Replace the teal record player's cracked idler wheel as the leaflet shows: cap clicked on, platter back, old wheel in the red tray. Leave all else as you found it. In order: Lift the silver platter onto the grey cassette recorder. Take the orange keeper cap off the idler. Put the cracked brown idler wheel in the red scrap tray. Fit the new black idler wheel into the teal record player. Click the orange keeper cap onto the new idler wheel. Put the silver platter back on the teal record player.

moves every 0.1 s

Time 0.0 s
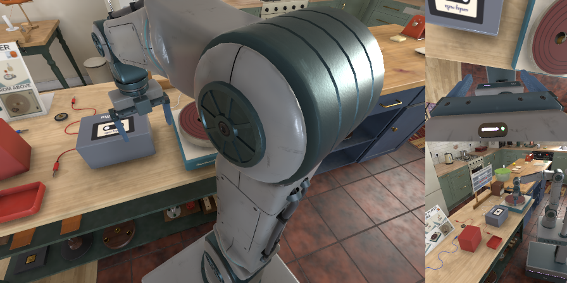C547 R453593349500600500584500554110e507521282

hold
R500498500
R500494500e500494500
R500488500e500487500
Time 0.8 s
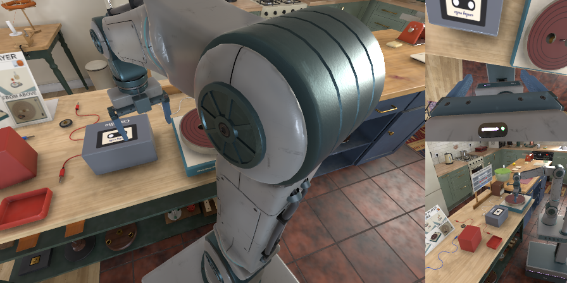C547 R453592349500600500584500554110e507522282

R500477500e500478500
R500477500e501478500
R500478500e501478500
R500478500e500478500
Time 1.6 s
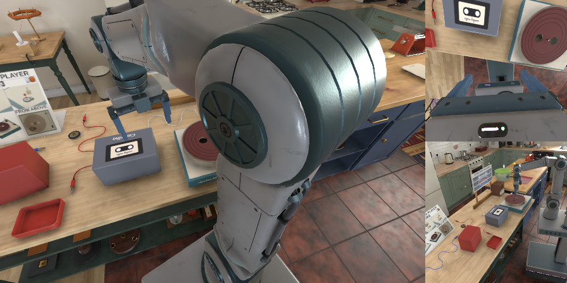C547 R453591349500600500584500554110e508522282

R500479500e500478500
R501479501e500478500
R501479501e500478500
R500482500e500478500
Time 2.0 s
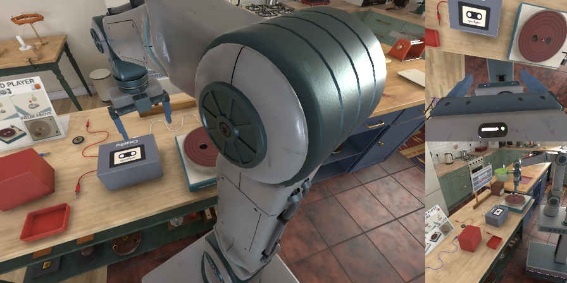C547 R453592349500600500584500554110e507521282

R500487499e499481501
R500493500
R500498500
hold
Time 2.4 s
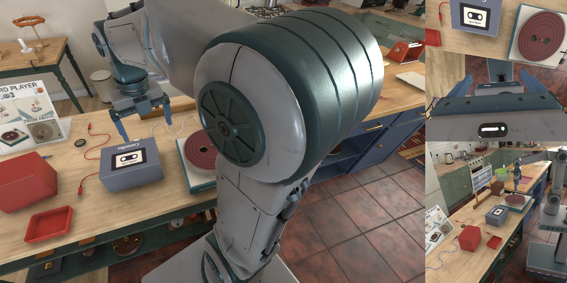C547 R453593349500600500584500554110e507521282

hold
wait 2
B500500503
B500500509
B500500519
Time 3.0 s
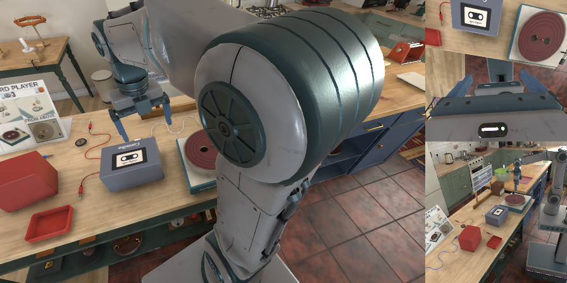C547 R453593349500600500584500554110e507521282

R500500500 B500500528
B500500537
B500500544
R499500499 B500500552
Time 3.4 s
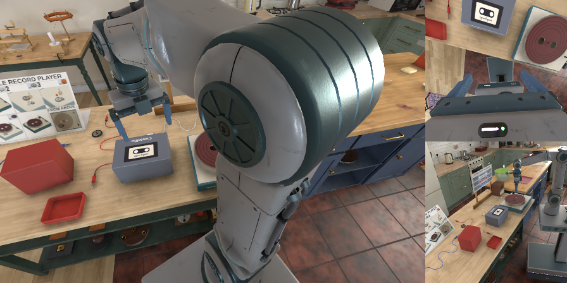C547 R453593349500600500584500554110e507521282

B500500558
B500500564
B500500569
B500500574
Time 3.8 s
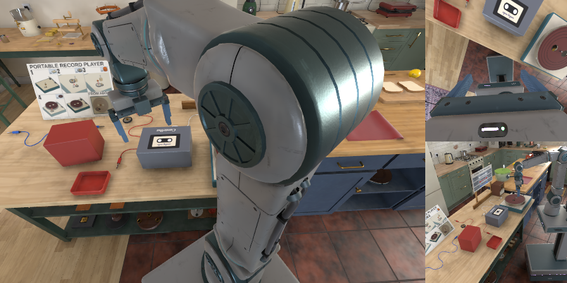C547 R453593349500600500584500554110e507521282

B500500578
B500500582
B500500584
B500500585
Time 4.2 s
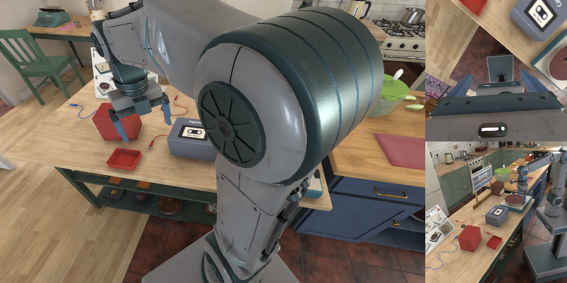C547 R453593349500600500584500554110e507521282

B500500585
B500500584
B500500583
B500500580
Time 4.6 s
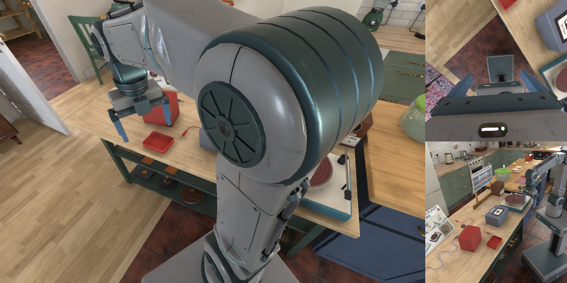C547 R453593349500600500584500554110e507521282

B500500577
B500500572
B500500567
B500500560
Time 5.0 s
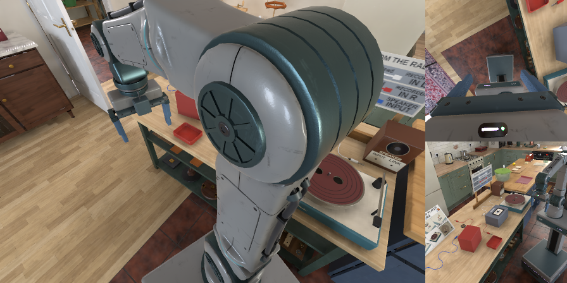C547 R453593349500600500584500554110e507521282

B500500554
B500500546
B500500539
B500500530
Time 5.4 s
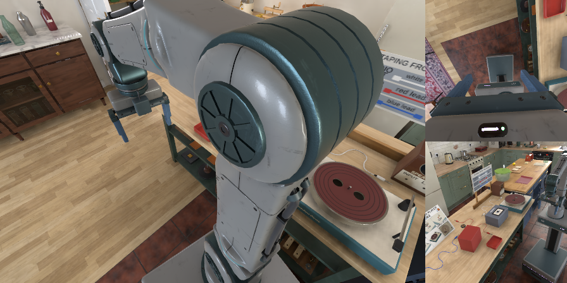C547 R453593349500600500584500554110e507521282

R501500501 B500500522
B500500513
B501500507
B509500512
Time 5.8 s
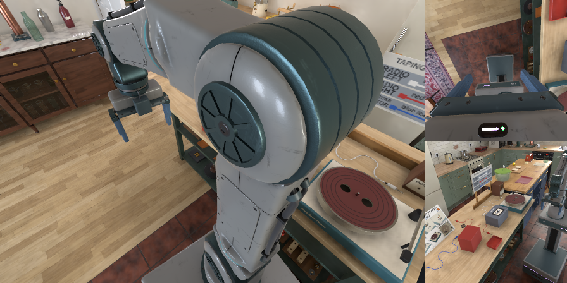C547 R453593349500600500584500554110e507521282

B523501527
B538501545
B549502558
B555503565
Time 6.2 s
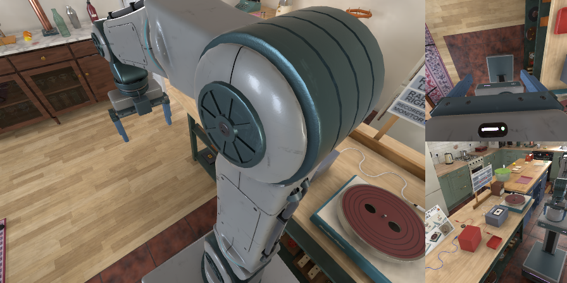C547 R453593349500600500584500554110e505521284

R499500499 B555503567
B551503560
R500499499 B541502549
B528501533
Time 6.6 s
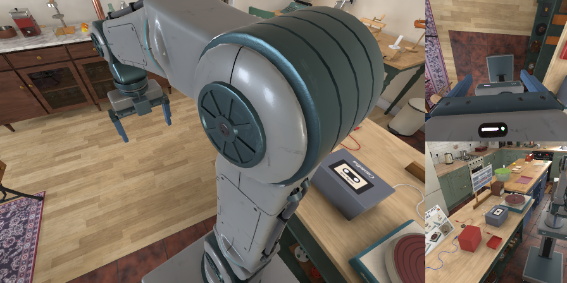C547 R453593349500600499584500554110e508521281

R502499499 B513501513
B503500499
B500500489
B502500482
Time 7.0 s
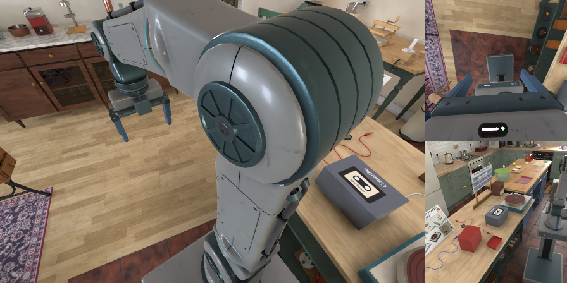C547 R453593349500600500584500554110e507521282

B504500476
R500500501 B505500470
R501500501 B506500464
R501500501 B508500457
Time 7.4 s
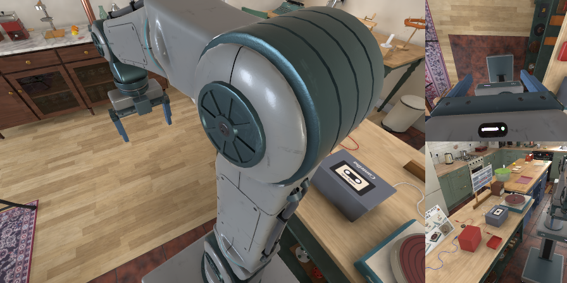C547 R453593349500600500584500554110e507521282

B509500451
B510500445
B511500441
B512500436
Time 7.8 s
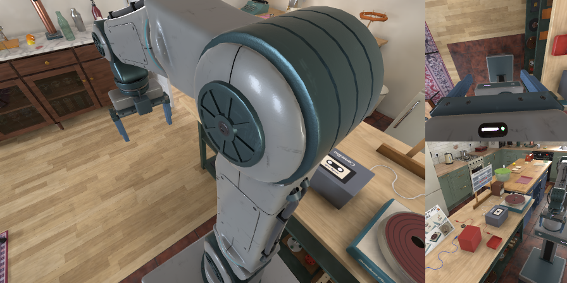C547 R453593349500600500584500554110e507521282

B512500430
R501500500 B513499425
B514499422
B514499419
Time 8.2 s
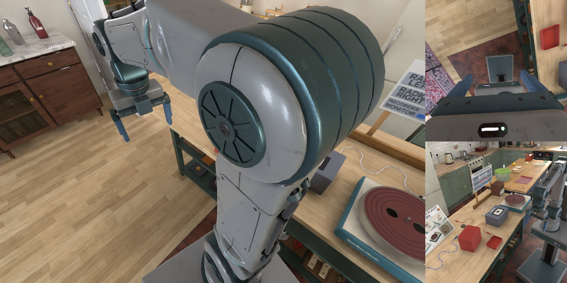C547 R453593349500600500584500554110e507521282

R500500501 B515499416
B515499414
B516499413
B516499412
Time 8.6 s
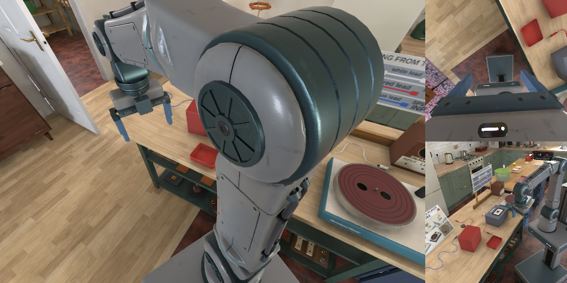C547 R453593349500600500584500554110e507521282

B516499411
B515499411
B515499412
B515499413
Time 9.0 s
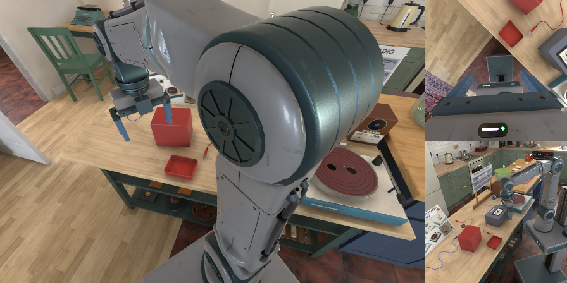C547 R453593349500600500584500554110e507521282

B515499415
B515499418
B514499422
B514499425
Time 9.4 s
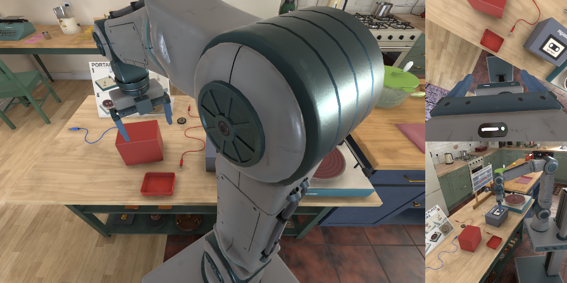C547 R453593349500600500584500554110e507521283

B513499429
B512499434
B511499439
R500500499 B510499445
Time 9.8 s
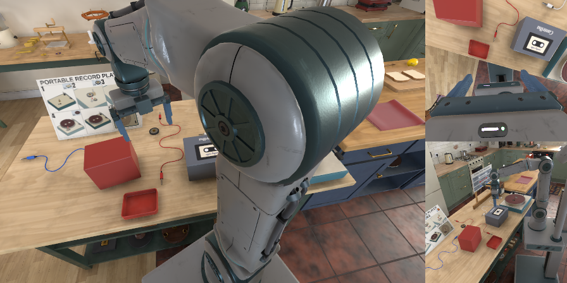C547 R453593349500600500584500554110e507521282

B509499451
B508499457
B507499463
B505499470
